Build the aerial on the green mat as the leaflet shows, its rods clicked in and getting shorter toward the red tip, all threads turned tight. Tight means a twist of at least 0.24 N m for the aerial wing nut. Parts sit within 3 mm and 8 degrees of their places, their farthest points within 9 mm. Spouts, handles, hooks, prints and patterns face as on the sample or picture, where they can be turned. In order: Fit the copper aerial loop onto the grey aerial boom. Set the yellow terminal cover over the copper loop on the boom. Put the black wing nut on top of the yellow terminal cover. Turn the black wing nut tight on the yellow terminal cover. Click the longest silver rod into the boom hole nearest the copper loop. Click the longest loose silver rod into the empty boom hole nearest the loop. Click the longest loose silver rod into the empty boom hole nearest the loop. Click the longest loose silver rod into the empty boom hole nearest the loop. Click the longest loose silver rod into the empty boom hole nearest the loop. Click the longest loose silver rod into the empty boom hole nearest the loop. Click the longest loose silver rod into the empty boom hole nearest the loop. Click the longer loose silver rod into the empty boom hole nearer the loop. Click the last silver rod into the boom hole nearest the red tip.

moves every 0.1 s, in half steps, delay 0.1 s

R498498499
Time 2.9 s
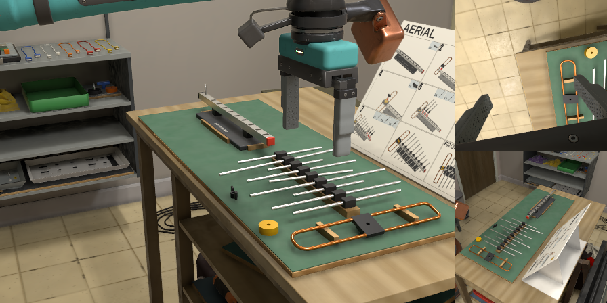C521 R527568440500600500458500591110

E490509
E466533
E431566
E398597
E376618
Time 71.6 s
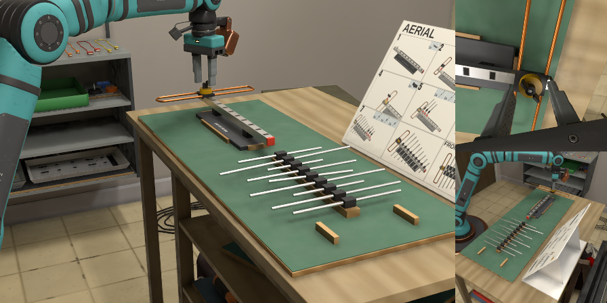C521 R484603660500600499422500562043

R498496496501340502500
R499496496501342502500
R500496498502342500500
R500498498502342500500
R499498497500340500500
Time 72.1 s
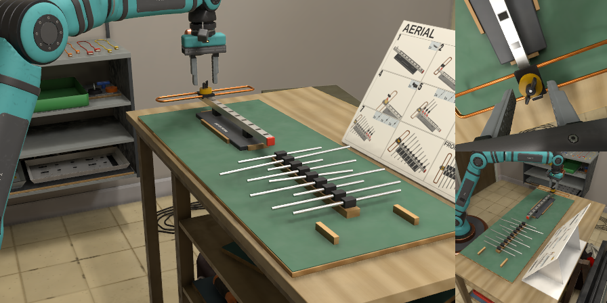C521 R484603659500600499406500465043

R499498497500340500500
R499496499500340500500
R499496498500342500500
R499496498500342500500
R500496498500342500500
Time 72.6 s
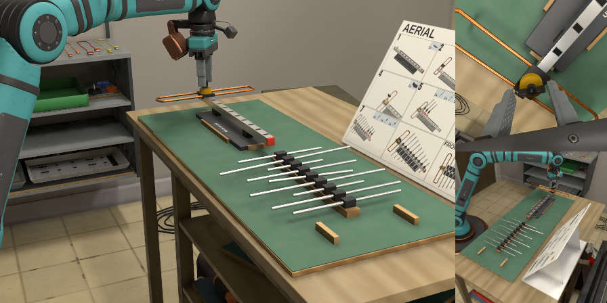C521 R484603659500600500482500402043

R498498498500348500500
R499496498500386500500
R499498497500430500500
R499496497
hold
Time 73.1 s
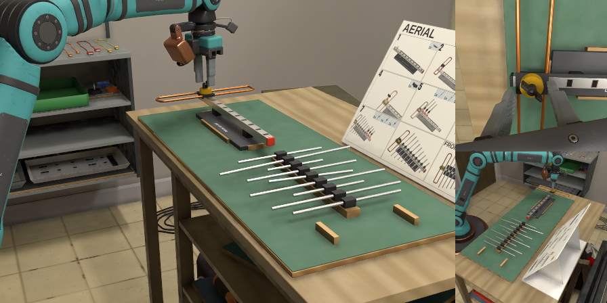C521 R484603660500600500563500423043

hold
hold
hold
R500496497500500500460
R499498499500500500460
R499498499500500500460
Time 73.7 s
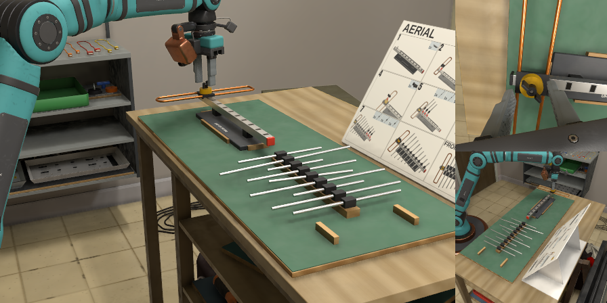C521 R484603659500600500567500426041

hold
R497496497
hold
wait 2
R497496497500508500500
R497496497500546500500
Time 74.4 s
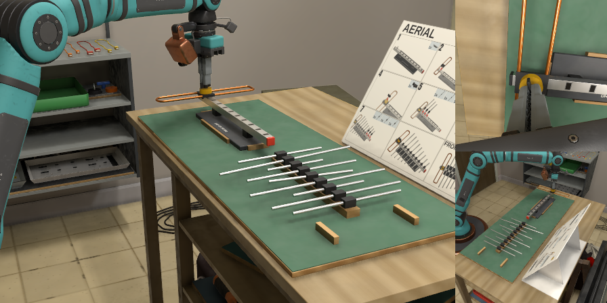C521 R484603659500600500567500426003

R497496497500590500500
R497496497500628500500
R497498498500648500500
R496498498500658500500
R498498498500660500500
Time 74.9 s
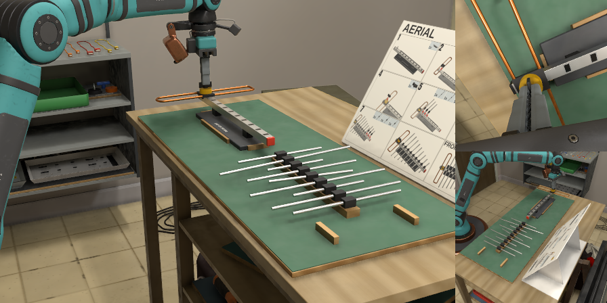C521 R484603659500600500511500401003

R498498498500662500500
R498498498500662500500
R497498499502662499500
R497498500500662497500
R497498500500660500500
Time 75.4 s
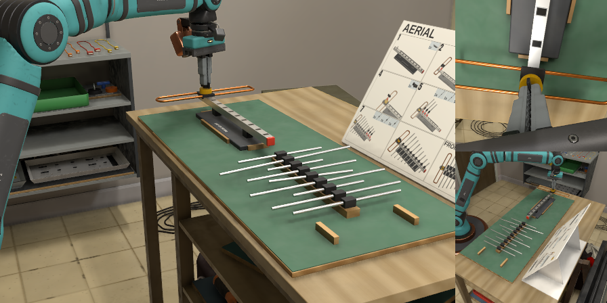C521 R484603659500600500421500439003

R498498499500660500500
R498498499500660500500
R498498500500662500500
R498498500500662500500
R498498501500662500500
